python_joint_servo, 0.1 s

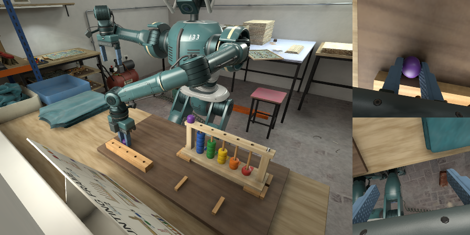R joints 121 82 -89 131 -66 110 -127, 286 -321 282, 0 0 -100, 0 -100 0, 110. L joints 90 2 -112 70 -82 70 66, 493 -27 32, 0 0 -100, 0 100 0, 27. Torso joints 332. Base. Camera 848 534 530, -66 -53 -52, -61 79 -3
right.servo_j([2.104, 1.431, -1.561, 2.282, -1.145, 1.920, -2.214])
right.gripper.move(0.110)
left.servo_j([1.574, 0.039, -1.950, 1.216, -1.429, 1.221, 1.153])
left.gripper.move(0.027)
torso.move(0.332)
base.move(0.000, 0.000, 0.000)

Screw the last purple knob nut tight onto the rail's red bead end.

left.servo_j([1.610, 0.060, -1.933, 1.250, -1.413, 1.246, 1.176])
left.gripper.move(0.021)
